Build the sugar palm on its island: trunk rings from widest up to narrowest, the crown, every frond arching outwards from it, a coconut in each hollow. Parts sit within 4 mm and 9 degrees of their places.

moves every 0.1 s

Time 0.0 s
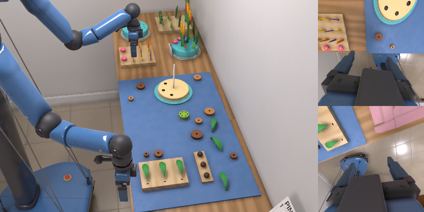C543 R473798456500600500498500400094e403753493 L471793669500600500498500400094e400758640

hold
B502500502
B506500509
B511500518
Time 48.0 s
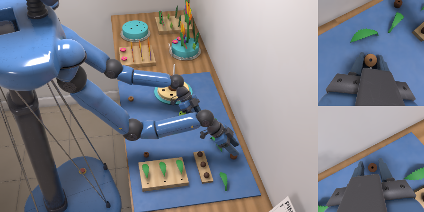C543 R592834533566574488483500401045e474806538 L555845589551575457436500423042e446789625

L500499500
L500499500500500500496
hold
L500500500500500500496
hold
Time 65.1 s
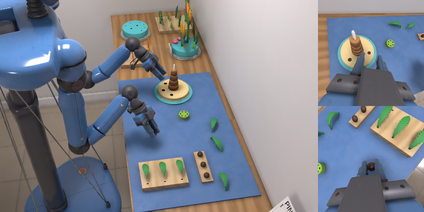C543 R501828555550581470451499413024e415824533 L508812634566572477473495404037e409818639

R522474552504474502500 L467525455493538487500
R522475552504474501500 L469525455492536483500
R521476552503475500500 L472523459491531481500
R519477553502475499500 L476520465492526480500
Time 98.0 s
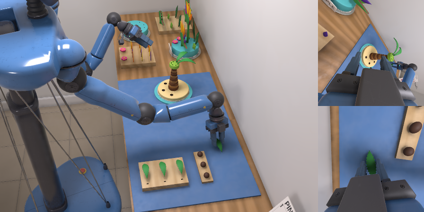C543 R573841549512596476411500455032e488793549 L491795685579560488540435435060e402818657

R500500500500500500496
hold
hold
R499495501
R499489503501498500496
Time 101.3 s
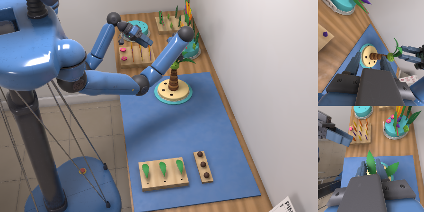C543 R519785663474575561595507532030e480782584 L491795685579560488540435435060e402818657

hold
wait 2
R500501501499499500500
R499503502497498501500
R499504502497498501500
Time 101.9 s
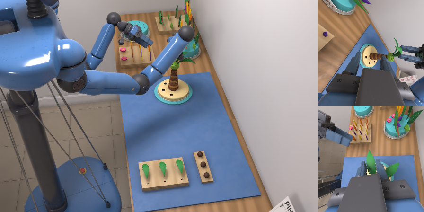C543 R519785663473576559594508533030e481780585 L491795685579560488540435435060e402818657

R499503502498499500500
R499504501
R499504499
R500505499
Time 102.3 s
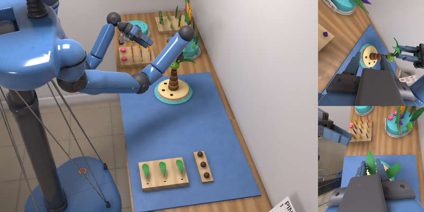C543 R519787664472577557594509534030e480780586 L491795685579560488540435435060e402818657

R500505499
R500506499500501500500
R501505500500502500500
R501504500500502500500
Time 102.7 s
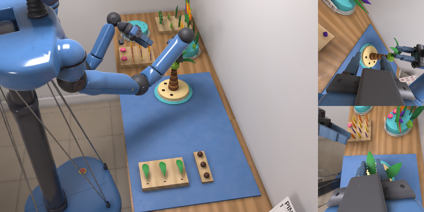C543 R519790663473577558594509532030e480782585 L491795685579560488540435435060e402818657

hold
R499501499
hold
R500500500
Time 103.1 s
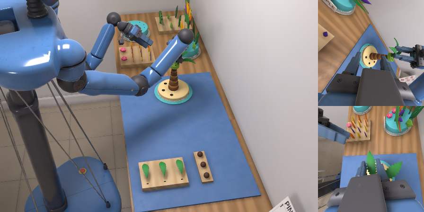C543 R519791663473577558594509532030e479783585 L491795685579560488540435435060e402818657

hold
R500499500500500500510
R500500500500500500509
hold
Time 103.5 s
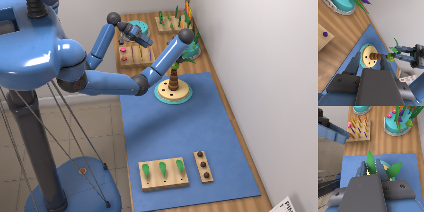C543 R519791663473577558594509532032e479782585 L491795685579560488540435435060e402818657

hold
hold
hold
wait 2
R499498500 L500499500
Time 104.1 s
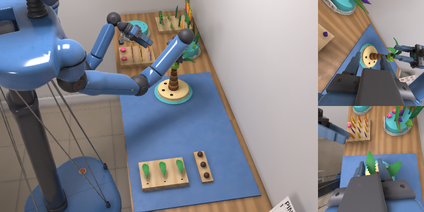C543 R519791663473577558594509532039e479782585 L491795685579560488540435435060e402818657

R499494500e500495500 L500495500e500495501
R500490500e500490500 L499490500e500490500
R500485500e500485500 L499485500e500485500
R500481499e500482500 L499481499e501481501
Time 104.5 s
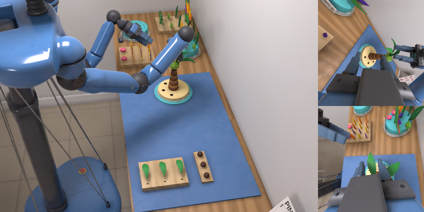C543 R519787663473577558594509532039e480778585 L491792685579560488540435435060e402814657

R500476499e501479501 L500476499e502479502
R500475500e501478501 L500475500e503478503
R499478500e500480501 L500478500e501479501
R499480500e500480500 L500479500e500479501
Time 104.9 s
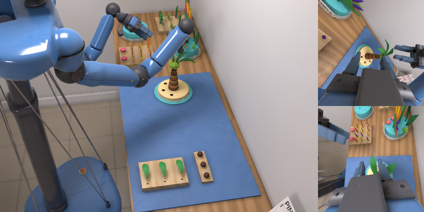C543 R519776663473577558594509531039e480769585 L491780685579560488540435435060e403804658

R500480500e500480500 L500479500e500479500
R500479500e500479500 L500479500e500479501
R500480499e500480500 L499481500e499480500
R500480500e500480500 L499480500e500480500
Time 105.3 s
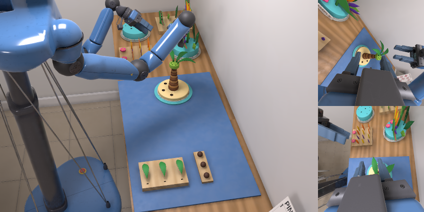C543 R519767663473577558594509532039e480760585 L491771685579560488540435435060e403795658

R500480500e500480500 L500480500e500480500
R499479500e500480500 L500479500e501479501
R499480500e499481500 L500480499e500480500
R500482500e499481500 L500481499e499480499
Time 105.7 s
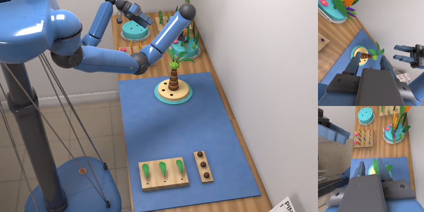C543 R519758663473577558594509532039e480751585 L491762685579560488540435435060e403787658

R500481499e500480500 L500481500e499480500
R500480499e500480500 L500480500e500480500
R500480500e500480500 L499480500e500480500
R500479500e500480500 L499479500e500480501
